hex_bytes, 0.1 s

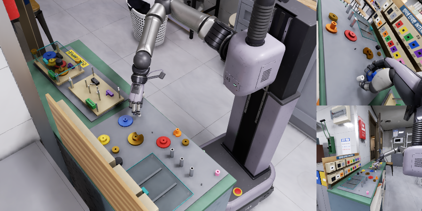R -83 1007 907, 0 100 0, -30 0 -95, 24, tips 12 21 104, 20 57 106, 6 58 105, -8 34 55. Base. Camera 1054, 0 74 68, 100 0 0

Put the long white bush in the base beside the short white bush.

8027F8855800800800B1C800800800800800800800800800800800800800800800
